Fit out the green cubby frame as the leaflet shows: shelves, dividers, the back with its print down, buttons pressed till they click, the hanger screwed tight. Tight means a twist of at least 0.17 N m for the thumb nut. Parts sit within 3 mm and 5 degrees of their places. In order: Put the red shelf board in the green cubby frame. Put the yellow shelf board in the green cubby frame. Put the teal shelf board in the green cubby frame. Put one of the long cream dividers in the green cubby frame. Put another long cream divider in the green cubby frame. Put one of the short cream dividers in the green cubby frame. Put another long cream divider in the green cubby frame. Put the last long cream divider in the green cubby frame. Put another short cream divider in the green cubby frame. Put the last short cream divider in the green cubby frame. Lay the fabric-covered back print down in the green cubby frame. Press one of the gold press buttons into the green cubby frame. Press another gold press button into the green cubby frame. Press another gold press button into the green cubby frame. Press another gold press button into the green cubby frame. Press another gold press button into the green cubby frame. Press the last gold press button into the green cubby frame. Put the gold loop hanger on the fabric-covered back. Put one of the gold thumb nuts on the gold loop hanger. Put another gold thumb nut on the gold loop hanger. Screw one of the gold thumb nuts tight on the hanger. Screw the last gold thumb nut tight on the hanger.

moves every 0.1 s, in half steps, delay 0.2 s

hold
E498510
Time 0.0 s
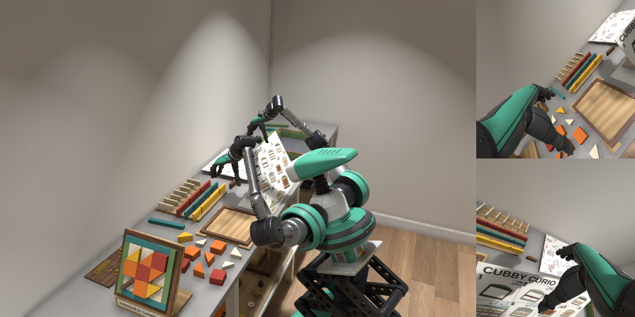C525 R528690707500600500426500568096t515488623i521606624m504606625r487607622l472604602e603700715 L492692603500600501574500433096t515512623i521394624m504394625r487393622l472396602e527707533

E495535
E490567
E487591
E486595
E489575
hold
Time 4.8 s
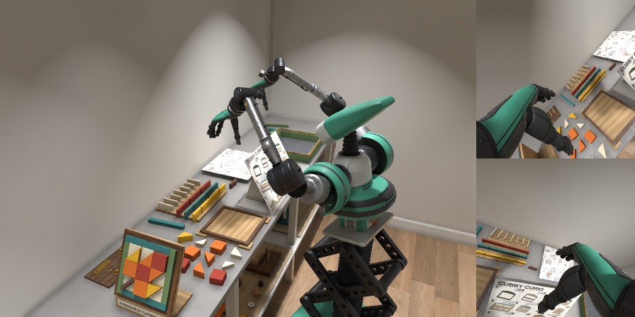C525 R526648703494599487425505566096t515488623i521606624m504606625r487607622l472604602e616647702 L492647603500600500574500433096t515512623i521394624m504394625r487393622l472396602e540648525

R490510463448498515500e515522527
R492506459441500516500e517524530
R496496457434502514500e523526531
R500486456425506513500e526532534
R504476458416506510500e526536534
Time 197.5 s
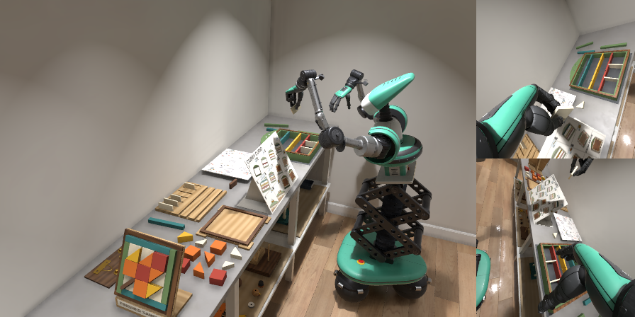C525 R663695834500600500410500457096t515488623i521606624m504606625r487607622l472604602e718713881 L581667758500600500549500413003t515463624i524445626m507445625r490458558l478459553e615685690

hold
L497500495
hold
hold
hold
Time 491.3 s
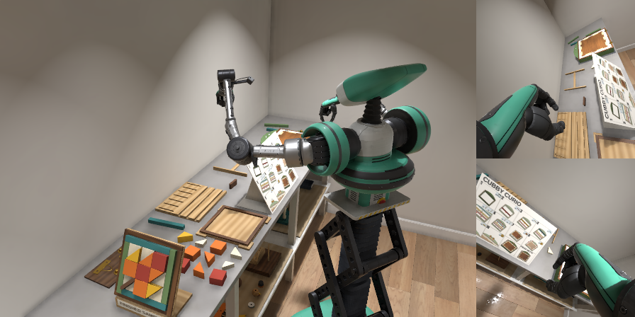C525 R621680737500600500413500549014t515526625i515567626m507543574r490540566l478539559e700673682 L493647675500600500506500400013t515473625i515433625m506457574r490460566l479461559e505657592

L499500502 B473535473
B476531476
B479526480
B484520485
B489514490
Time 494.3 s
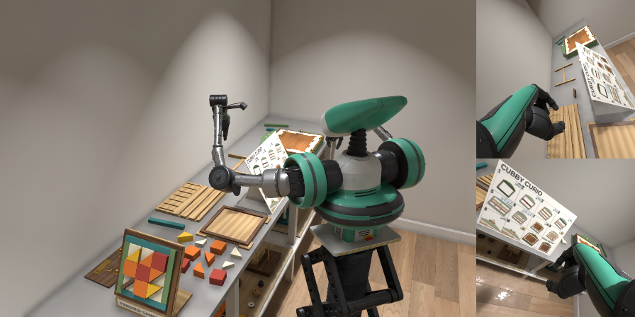C525 R625704709500600499420501560014t515526625i515567626m507543574r490540566l478539559e696698645 L489671664500600499493499400013t515473625i515433625m506457574r490460566l479461559e490683583

R500546500e502554507 L500548500e496554507
R500546500e502552507 L500546500e494552506
R502544501e502550507 L500544500e493552508
R500542500e502550507 L500544500e495552509
R500542500e502548507 L501542498e495550509
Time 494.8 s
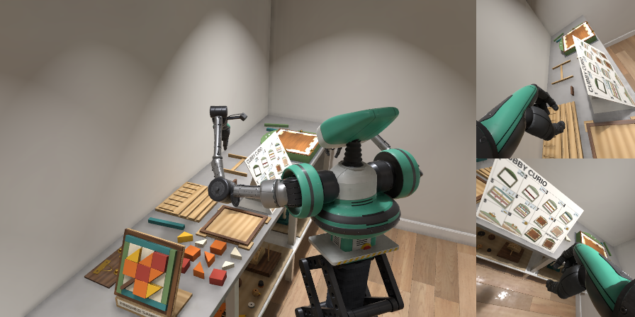C525 R625716709500600499420501560014t515526625i515567626m507543574r490540566l478539559e696711647 L489683664500600499493499400013t515473625i515433625m506457574r490460566l479461559e488696584

R500540500e502548507 L501538498e493546508
R501540498e503548509 L501540498e493546508
R501540498e503550509 L500540500e493550510
R501542498e503550509 L500542500e492552512
R500538500e503550511 L501538498e492550512
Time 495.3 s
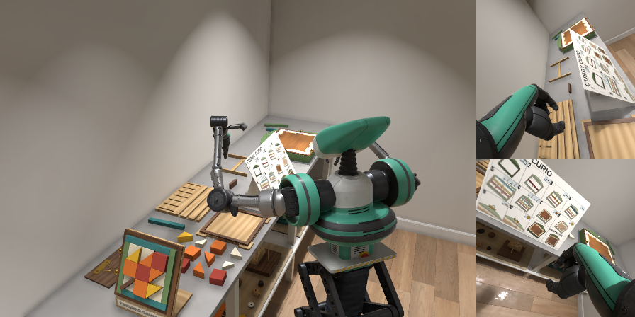C525 R625726709500600499420501560014t515526625i515567626m507543574r490540566l478539559e697724649 L489694664500600499493499400013t515473625i515433625m506457574r490460566l479461559e487709586

R501530498e501548515 L501530496e493546517
R501518498502500501500e500538515 L501518496502500501500e495534515
hold
R501498498 L501498498
hold
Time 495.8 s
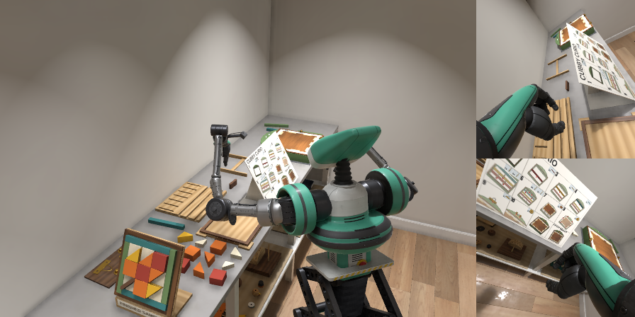C525 R625735709500600499420500560014t515526625i515567626m507543574r490540566l478539559e697736652 L489703664500600499493499400013t515473625i515433625m506457574r490460566l479461559e485721590

R501502498 L501502498
hold
hold
L491506495500496500500e492498480
L480510485500488500500e482492457
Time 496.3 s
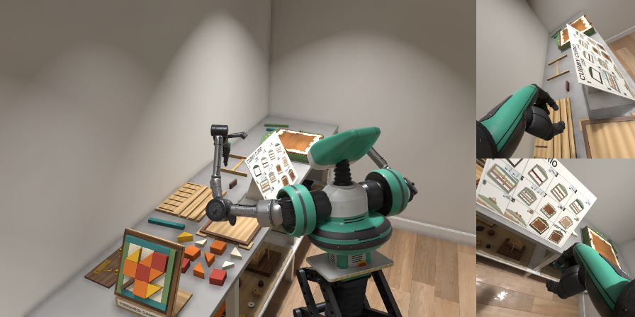C525 R625735708500600500420500560014t515526625i515567626m507543574r490540566l478539559e697736653 L490702663500600500493500400013t515473625i515433625m506457574r490460566l479461559e485721590

L459518470500478500500e475486427
L443524461500470500500e477488415
L431530455500466500500e482494412
L427532452500464500500
L425530451500462500500
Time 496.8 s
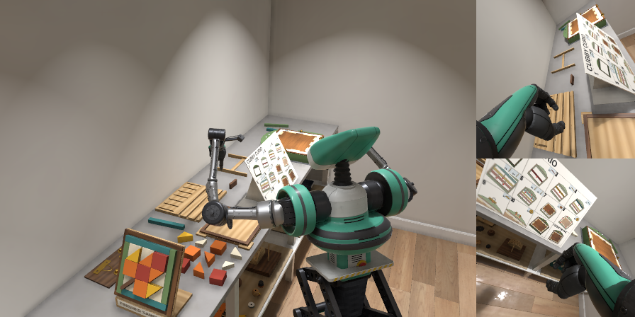C525 R625735709500600500420500560014t515526625i515567626m507543574r490540566l478539559e697736653 L482705658500600500506500400013t515473625i515433625m506457574r490460566l479461559e481719578

L425528451500460500500
L427530452500460500500
L427532452499462502500e507510452
L427532453497462501500e509536480
L425532453498460499500e510548495
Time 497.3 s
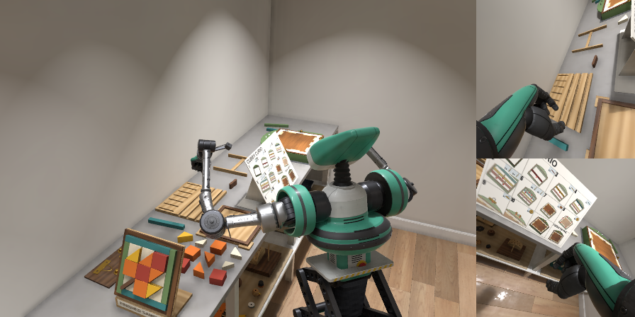C525 R625735709500600500420500560014t515526625i515567626m507543574r490540566l478539559e697736653 L463713646500600501539500408013t515473625i515433625m506457574r490460566l479461559e479716557

L425534451498460499500e511544493
L426532449498462499500
L426534449497462501500
L425534451497460501500
L425534453499460502500
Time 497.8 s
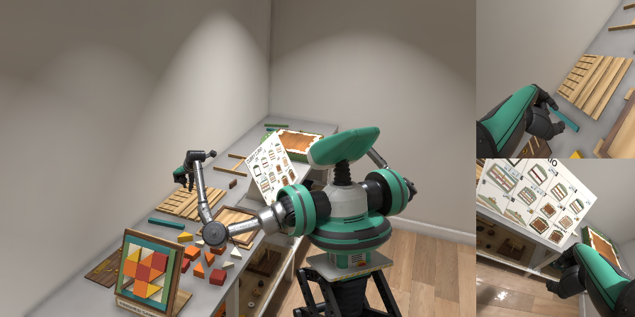C525 R625735709500600500420500560014t515526625i515567626m507543574r490540566l478539559e697736653 L445721633501600501567500426013t515473625i515433625m506457574r490460566l479461559e482726553

L425532453500460500500
L425532451498462499500
L425534451498462499500
L425534451498460499500
L425534451499460502500
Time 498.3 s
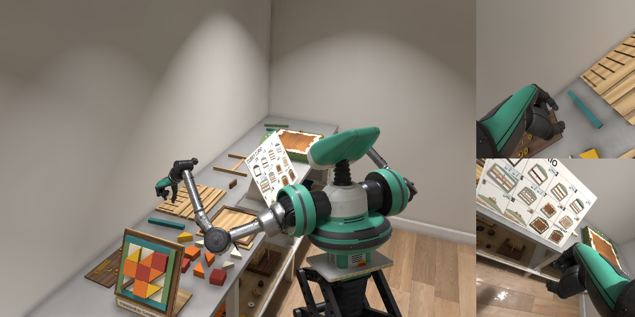C525 R625735709500600500420500560014t515526625i515567626m507543574r490540566l478539559e697736653 L426729621501600501588500453013t515473625i515433625m506457574r490460566l479461559e484730551

L425534451499460502500
L427534453500462500500
L425532453498462499500
L425532451498460499500
L425534453499460502500
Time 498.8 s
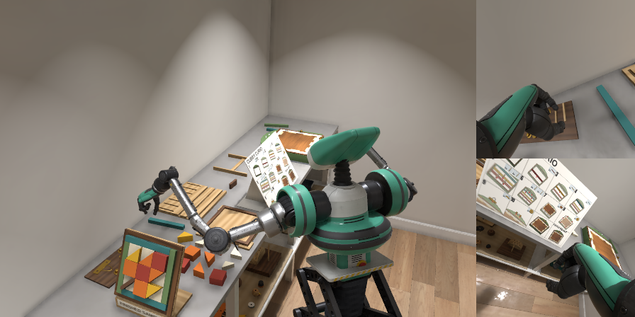C525 R625735709500600500420500560014t515526625i515567626m507543574r490540566l478539559e697736653 L407737608501600501599500486013t515473625i515433625m506457574r490460566l479461559e483729551

L428534456499462502500
L441528462500466500500
L455522469500468500500
L464520476500470500500
L465522478499474502500
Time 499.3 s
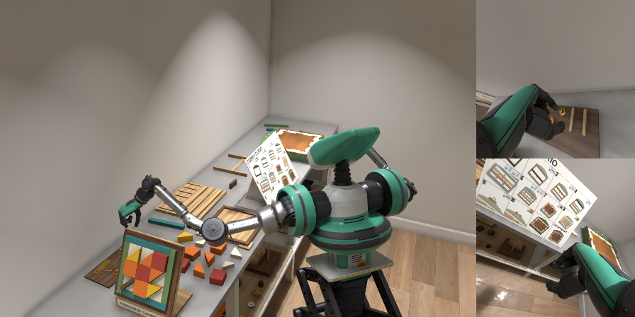C525 R625735709500600500420500560014t515526625i515567626m507543574r490540566l478539559e697736653 L389744596501600500598499518013t515473625i515433625m506457574r490460566l479461559e481721555

L464532480499484502500
L468544481
L479544487
L492534493
L498518499
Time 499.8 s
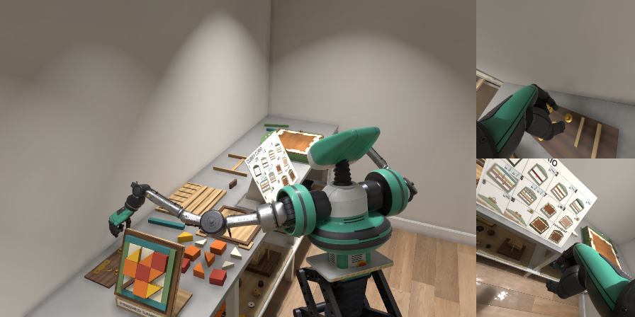C525 R625735709500600500420500560014t515526625i515567626m507543574r490540566l478539559e697736653 L380751590501600501594499535013t515473625i515433625m506457574r490460566l479461559e480719563

hold
hold
hold
L501508498
L499518496
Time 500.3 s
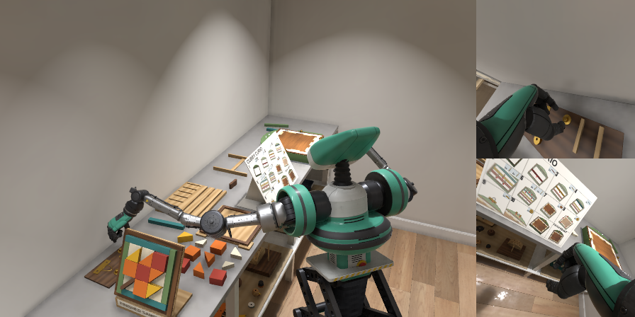C525 R625735709500600500420500560014t515526625i515567626m507543574r490540566l478539559e697736653 L379756589500600500594500535013t515473625i515433625m506457574r490460566l479461559e480720564

L498530493
L498538493500498500500
L499540496
L499534497
L500524500
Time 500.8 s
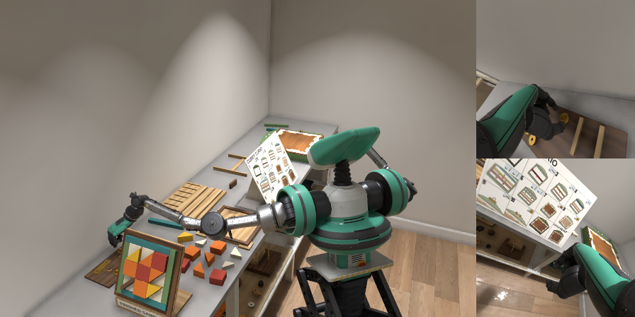C525 R625735709500600500420500560014t515526625i515567626m507543574r490540566l478539559e697736653 L379763588500600500593500536013t515473625i515433625m506457574r490460566l479461559e480722563

L500516500
hold
hold
hold
Lt500494500i500505500
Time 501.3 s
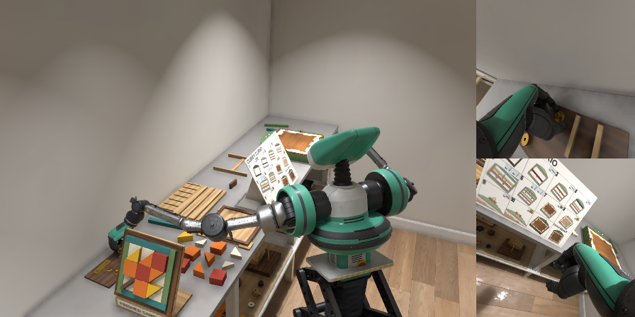C525 R625735709500600500420500560014t515526625i515567626m507543574r490540566l478539559e697736653 L378767588500600500593500536013t515473625i515433625m506457574r490460566l479461559e481724564

hold
Lt500494500i500505500
Lt500495500i500505500
Lt500495500i501505500
Li501505500
Lt500497499i500503499
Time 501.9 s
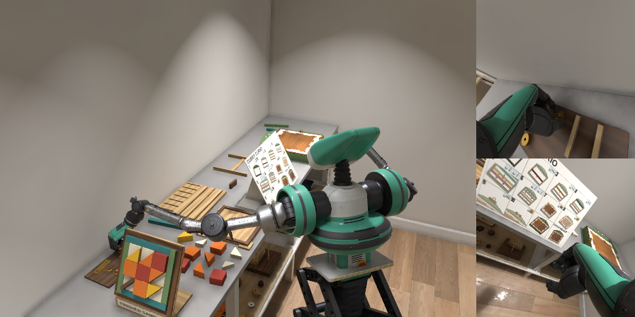C525 R625735709500600500420500560014t515526625i515567626m507543574r490540566l478539559e697736653 L378767588500600500593500536003t515466625i515439626m506457574r490460566l479461559e481724564

Lt500492497i500507497m500500498r500500499l500500499
Lt501488496i502511496m500500497r500500497l500500497
Lt501487496i502511496m500500497l501500497
Lt501488496m500500497r500500497l501499497
Lm500500497r500500497l501499497
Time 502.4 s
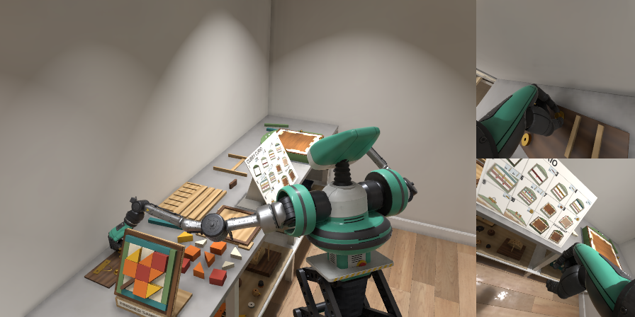C525 R625735709500600500420500560014t515526625i515567626m507543574r490540566l478539559e697736653 L378767588500600500593500536001t515465625i516441625m506456572r490460564l479461557e481724564

Li502512496m500500497r500500497
hold
Lm500500497r500499497l500500498
R502498501
R508490502 L500492500m500500497r500499497l500499498
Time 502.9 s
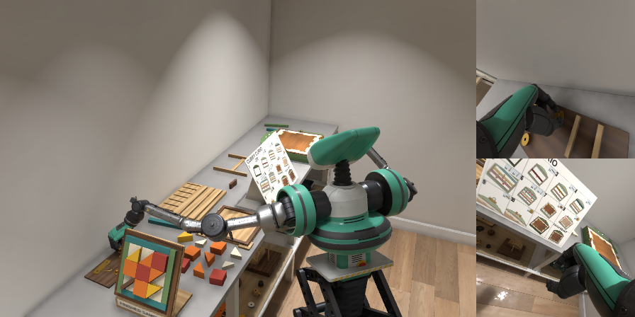C525 R625735709500600500420500560014t515526625i515567626m507543574r490540566l478539559e697736653 L378767588500600500593500536001t515464624i516440626m506456568r490460560l479460554e481724564

R520478504 L502480501
R535460509 L504456501m500500497r500499498l500499499
R550444514 L511436506500502500500
R561430519 L529424515500508500500
R567426519 L552426529500516500500m500499499r499498499l500499500
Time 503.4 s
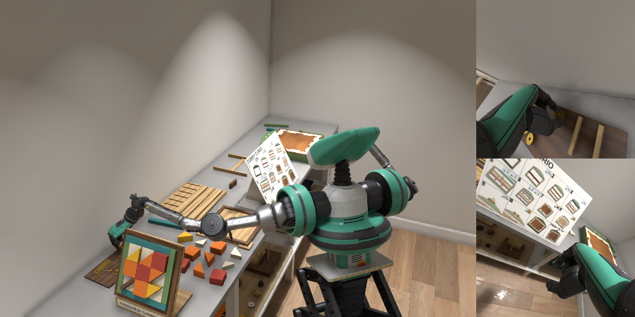C525 R630729710500600500420500560014t515526625i515567626m507543574r490540566l478539559e698734653 L379762588500600500593500536001t515464624i516440626m506456564r490458556l479459551e480723563

R567424519 L571434542498524499500
R565424519e514444509 L581440549499526497500
R565424521e515440507 L587444551501526498500
R567424521e516434503 L589444551501526498500
R567424519e512434502 L591444550501528498500
